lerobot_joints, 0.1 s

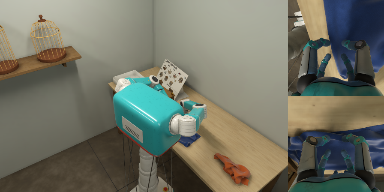R joints 74 0 -96 47 86 -64 -151, 462 28 44, 1 -1 -100, -83 -56 0, 42, tips 0 -28 124, 28 0 123, 0 28 123, -28 0 123. L joints 72 19 -103 99 -114 63 136, 310 37 43, 0 0 -100, 83 56 0, 41, tips 0 27 123, 27 0 123, 0 -27 123, -28 0 123. Torso joints 570. Base. Camera -723 -764 1353, 55 59 -59, 72 -69 -2
{"right_j1.pos": 74.2, "right_j2.pos": 0.0, "right_j3.pos": -95.6, "right_j4.pos": 46.7, "right_j5.pos": 86.4, "right_j6.pos": -63.6, "right_j7.pos": -150.8, "right_grip.pos": 33, "right_thumb_x.pos": 0.0, "right_thumb_y.pos": -27.8, "right_thumb_z.pos": 123.5, "right_index_x.pos": 27.6, "right_index_y.pos": 0.0, "right_index_z.pos": 123.0, "right_middle_x.pos": 0.0, "right_middle_y.pos": 27.7, "right_middle_z.pos": 123.1, "right_ring_x.pos": -27.8, "right_ring_y.pos": 0.0, "right_ring_z.pos": 123.3, "left_j1.pos": 72.3, "left_j2.pos": 18.6, "left_j3.pos": -103.1, "left_j4.pos": 98.6, "left_j5.pos": -113.9, "left_j6.pos": 63.0, "left_j7.pos": 136.3, "left_grip.pos": 33, "left_thumb_x.pos": 0.0, "left_thumb_y.pos": 27.2, "left_thumb_z.pos": 122.8, "left_index_x.pos": 27.1, "left_index_y.pos": 0.0, "left_index_z.pos": 122.8, "left_middle_x.pos": 0.0, "left_middle_y.pos": -27.3, "left_middle_z.pos": 122.7, "left_ring_x.pos": -27.6, "left_ring_y.pos": 0.0, "left_ring_z.pos": 123.0, "t1.pos": 570.2, "forward.pos": 0.0, "left.pos": 0.0, "turn_left.pos": 0.0}

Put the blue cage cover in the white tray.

{"right_j1.pos": 72.7, "right_j2.pos": -2.8, "right_j3.pos": -95.4, "right_j4.pos": 41.7, "right_j5.pos": 86.3, "right_j6.pos": -63.0, "right_j7.pos": -153.1, "right_grip.pos": 33, "right_thumb_x.pos": 0.0, "right_thumb_y.pos": -27.9, "right_thumb_z.pos": 123.5, "right_index_x.pos": 27.8, "right_index_y.pos": 0.0, "right_index_z.pos": 123.4, "right_middle_x.pos": 0.0, "right_middle_y.pos": 27.3, "right_middle_z.pos": 123.4, "right_ring_x.pos": -28.1, "right_ring_y.pos": 0.0, "right_ring_z.pos": 123.4, "left_j1.pos": 71.0, "left_j2.pos": 17.8, "left_j3.pos": -103.7, "left_j4.pos": 96.8, "left_j5.pos": -114.9, "left_j6.pos": 62.3, "left_j7.pos": 136.1, "left_grip.pos": 33, "left_thumb_x.pos": 0.0, "left_thumb_y.pos": 27.4, "left_thumb_z.pos": 122.6, "left_index_x.pos": 27.4, "left_index_y.pos": 0.0, "left_index_z.pos": 122.9, "left_middle_x.pos": 0.0, "left_middle_y.pos": -27.5, "left_middle_z.pos": 122.7, "left_ring_x.pos": -27.3, "left_ring_y.pos": 0.0, "left_ring_z.pos": 123.0, "t1.pos": 570.2, "forward.pos": 0.0, "left.pos": 0.0, "turn_left.pos": 0.0}
